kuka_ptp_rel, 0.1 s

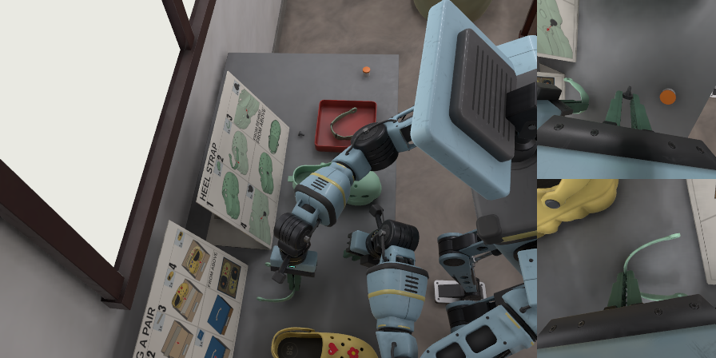R joints 97 -10 -67 49 -117 78 -28, 591 124 34, 6 30 -95, 99 -17 1, 4. L joints 97 31 -87 129 40 -88 -3, 441 57 66, 48 -16 -86, -86 11 -50, 15. Torso joints 372. Base. Camera 475 583 1341, 13 -51 -85, -99 -3 -13

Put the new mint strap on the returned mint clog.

R: PTP_REL {A1 -0.40, A2 1.87, A3 -0.45, A4 5.02, A5 -2.74, A6 0.07, A7 8.35}
R: GRIP(6.6)
L: GRIP(0.0)
